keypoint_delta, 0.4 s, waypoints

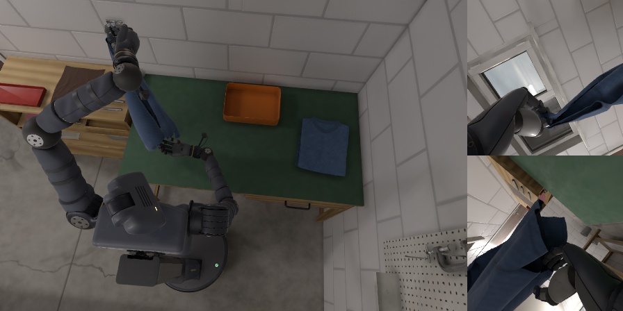R -335 1277 580, -64 -76 9, -75 65 12, 45, tips 15 17 124, 21 77 126, 4 77 125, -13 78 122, -28 80 109. L -368 681 647, -80 26 54, -56 0 -83, 0, tips 16 -43 124, 22 -54 127, 4 -47 125, -13 -47 121, -27 -49 110. Base. Camera 2361, 0 93 36, 100 0 0

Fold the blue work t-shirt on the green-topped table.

R490490500502497500496503501t500500500i500500500m500500500r500500500 L500500499500499501500499501t506460474i496531484m502513492r500500500 B500500500
